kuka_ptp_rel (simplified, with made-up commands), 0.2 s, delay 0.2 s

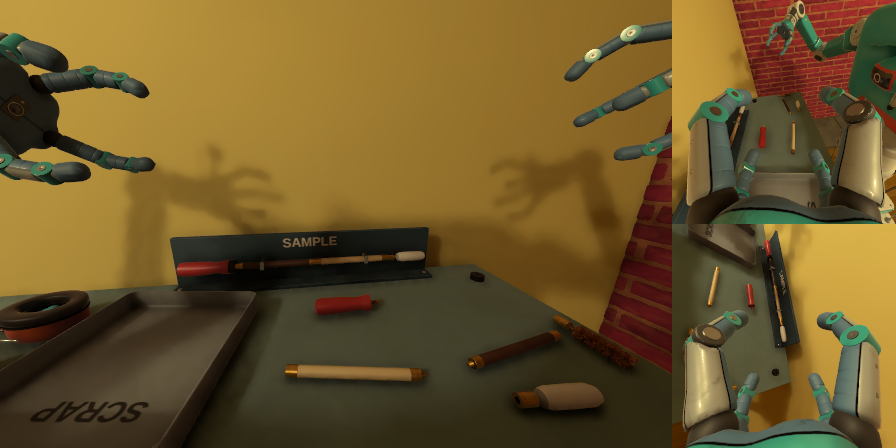R joints 14 65 30 120 -77 82 -104, 403 -363 1156, 56 63 -54, 75 -66 1, 96, tips 0 -56 123, 54 0 123, 0 54 123, -54 0 123. L joints 36 44 -6 104 -56 76 -98, 424 165 1131, -8 -98 -17, -78 -4 63, 96, tips 0 56 124, 53 0 123, 0 -53 124, -53 0 124. Torso joints 449. Base. Camera 169 -14 1092, 96 -14 -24, -15 -99 0

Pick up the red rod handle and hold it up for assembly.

R: PTP_REL {A1 11.86, A2 -0.36, A3 -17.29, A4 3.27, A5 -9.53, A6 1.66, A7 10.64}
R: GRIP(77.3)
R: SET_thumb({thumb_x 0.0, thumb_y 5.4, thumb_z -0.1})
R: SET_index({index_x -0.8, index_y 0.0, index_z 0.1})
R: SET_middle({middle_x 0.0, middle_y -0.8, middle_z 0.1})
R: SET_ring({ring_x 0.8, ring_y 0.0, ring_z 0.1})
L: PTP_REL {A1 -4.79, A2 -1.24, A3 0.09, A4 -0.13, A5 1.90, A6 -1.64, A7 1.94}
L: GRIP(69.2)
L: SET_thumb({thumb_x 0.0, thumb_y -5.2, thumb_z 0.0})
L: SET_index({index_x -7.1, index_y 0.0, index_z 0.0})
L: SET_middle({middle_x 0.0, middle_y 7.1, middle_z 0.0})
L: SET_ring({ring_x 7.1, ring_y 0.0, ring_z 0.0})
